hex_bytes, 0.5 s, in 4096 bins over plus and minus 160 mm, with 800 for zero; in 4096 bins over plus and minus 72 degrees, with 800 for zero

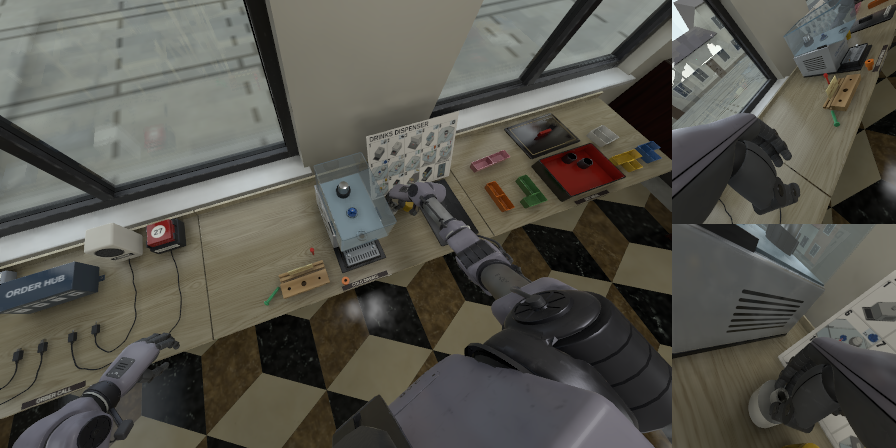R 256 892 472, 0 100 0, -76 0 65, 15, tips 15 30 124, 22 60 125, 5 58 125, -11 40 65, -27 38 59. L -451 694 -90, 0 100 0, -18 0 -98, 31, tips 15 -24 124, 22 -69 126, 5 -69 125, -13 -70 122, -33 -70 110. Base. Camera 942, 0 92 39, 100 0 0

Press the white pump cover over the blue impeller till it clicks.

80480753C7FA7F9817FFF8018357EE7F37D47E98007CC7ED7FF8017DD7FF8007D9800800800800800800AFC800800800800800800800800800800800800800800800800800800
